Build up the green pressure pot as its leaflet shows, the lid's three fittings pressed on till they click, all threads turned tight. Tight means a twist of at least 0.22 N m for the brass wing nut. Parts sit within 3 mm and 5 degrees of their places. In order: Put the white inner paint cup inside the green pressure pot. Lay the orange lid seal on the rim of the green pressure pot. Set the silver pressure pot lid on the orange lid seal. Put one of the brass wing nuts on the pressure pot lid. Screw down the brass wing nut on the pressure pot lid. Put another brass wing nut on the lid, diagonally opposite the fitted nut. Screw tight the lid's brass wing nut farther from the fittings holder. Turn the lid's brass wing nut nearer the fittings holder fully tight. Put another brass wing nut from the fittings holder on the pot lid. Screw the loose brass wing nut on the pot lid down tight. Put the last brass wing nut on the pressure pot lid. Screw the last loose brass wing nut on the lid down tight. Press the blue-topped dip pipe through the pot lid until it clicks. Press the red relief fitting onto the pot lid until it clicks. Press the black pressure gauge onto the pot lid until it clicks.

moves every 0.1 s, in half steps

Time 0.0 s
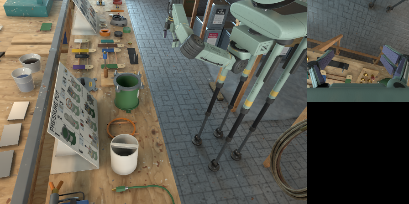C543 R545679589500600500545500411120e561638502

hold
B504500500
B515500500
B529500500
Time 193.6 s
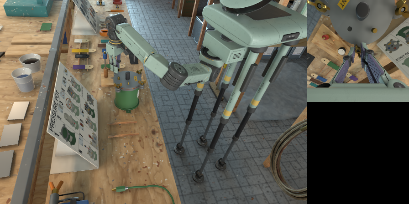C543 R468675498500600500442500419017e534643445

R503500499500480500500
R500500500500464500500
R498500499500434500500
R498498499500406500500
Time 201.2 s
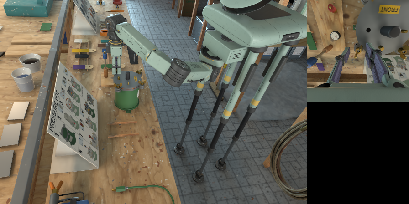C543 R468675498500600500529500404044e537637445

R500498500500392500500
R498498499500392500500e507484503
R499500497500390500500e504494500
R500502500500392500500e501502498
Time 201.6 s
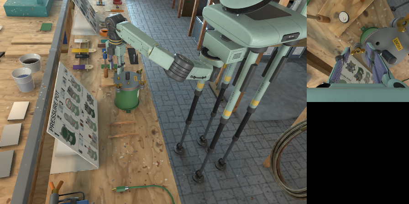C543 R467675498500600500585500448044e539633446

R500500500500392500500e501502498
R500500500500392500500e504494500
R501500498500390500500e503500497
R500500500500390500500e501500498
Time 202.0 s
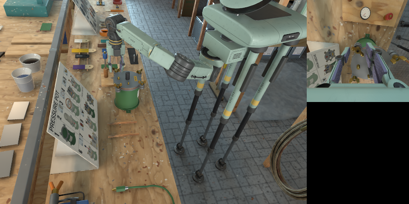C543 R468675498500600500593500537044e539633446

R500500500500390500500e498504499
R500500500498392499500e500500500
R500500500500392500500e498504499
R500500500500392500500
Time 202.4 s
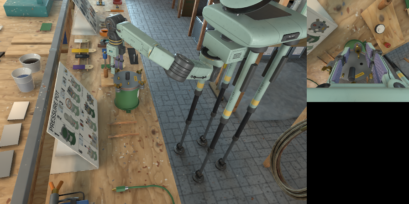C543 R467675498500600500535500594044e539633446

R503500499500392500500e500500500
R502498501500392500500e500500500
R500500500500390500500e498504499
R500500500498392499500e499498502
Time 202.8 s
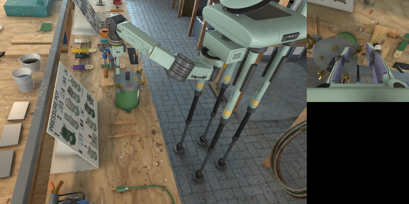C543 R468675498500600500454500589044e539633446

R502500501500392500500e496504499
R502500501500390500500e500498500
R500500500500392500500e497504501
R500500500500390500500e499498502
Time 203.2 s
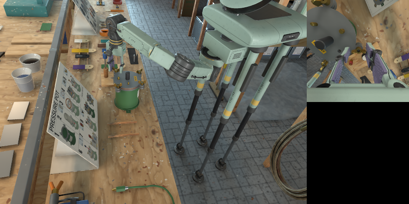C543 R468675498500600500404500528044e539633446

R499500502500392500467
R500500500500400500500e506482507
R500500500500414500500e497502501
R500500500500434500500
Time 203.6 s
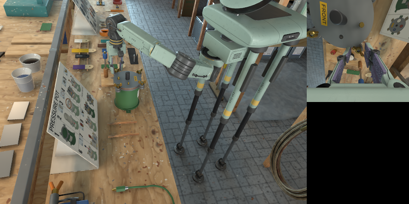C543 R468675498500600500408500461038e540631447

R500500500500462500500
R502500501501500498500
R504500501501536498500
R502498501500572500500
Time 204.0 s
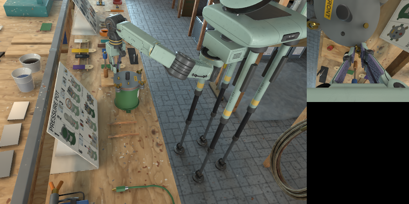C543 R468675498500600500413500450015e540631447

R503500499500600500500e484534492
R503500499500608500500
R503500499500610500500e491522495
R503500499500612500500
